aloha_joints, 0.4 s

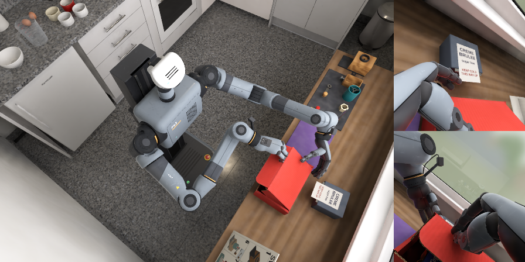R joints 64 24 -65 114 -2 -87 77, 558 125 174, 57 12 -81, 79 17 58, 0, tips 16 44 122, 24 51 124, 6 51 124, -13 52 121. L joints 44 37 -7 77 83 -79 60, 693 175 110, -19 -93 -32, -85 -1 53, 88, tips 16 6 124, 28 -99 125, 6 -99 125, -17 -99 121. Torso joints 532. Base. Camera 536 -339 1175, -31 30 -90, 79 61 -6
[0.763, 0.639, -0.126, 1.340, 1.440, -1.385, 1.052, 0.92, 0.016, 0.006, 0.124, 0.028, -0.099, 0.125, 0.006, -0.099, 0.125, -0.017, -0.099, 0.121, 1.110, 0.416, -1.139, 1.981, -0.033, -1.525, 1.344, 0.00, 0.016, 0.044, 0.122, 0.024, 0.051, 0.124, 0.006, 0.051, 0.124, -0.013, 0.052, 0.121, 0.532, 0.000, 0.000, 0.000]

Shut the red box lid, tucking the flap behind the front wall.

[0.727, 0.644, -0.124, 1.392, 1.422, -1.365, 1.069, 0.92, 0.017, 0.006, 0.124, 0.028, -0.099, 0.125, 0.006, -0.099, 0.125, -0.018, -0.099, 0.121, 1.114, 0.345, -1.189, 1.981, -0.081, -1.603, 1.372, 0.00, 0.019, 0.062, 0.114, 0.023, 0.039, 0.119, 0.006, 0.046, 0.122, -0.013, 0.052, 0.121, 0.532, 0.000, 0.000, 0.000]
